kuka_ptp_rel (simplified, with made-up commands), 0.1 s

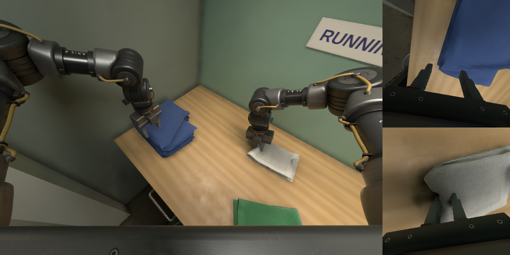R joints 90 29 -125 88 -74 2 5, 489 -348 869, -18 -27 -95, -55 -77 32, 22. L joints 104 23 -111 107 -71 7 43, 498 171 1011, 0 0 -100, 76 -65 0, 60. Torso joints 804. Base. Head 0 52. Camera 125 0 1495, 62 0 -78, 0 -100 0

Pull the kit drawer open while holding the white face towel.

R: PTP_REL {A1 0.09, A2 0.29, A3 0.00, A4 0.19, A5 -0.06, A6 0.12, A7 -0.19}
R: GRIP(18.2)
L: PTP_REL {A1 0.02, A2 -0.05, A3 0.02, A4 0.04, A5 -0.02, A6 0.00, A7 0.08}
